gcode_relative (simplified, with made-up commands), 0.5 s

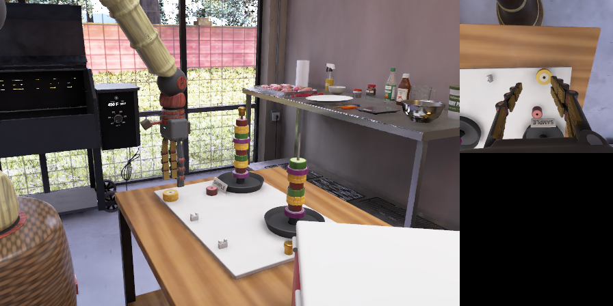R 525 173 91, 0 -1 -100, 0 100 -1, 68. Camera 117 -834 487, 49 82 -29, 86 -51 1

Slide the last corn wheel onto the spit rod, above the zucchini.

G91 G1 X-8.1 Y16.4 Z-26.3
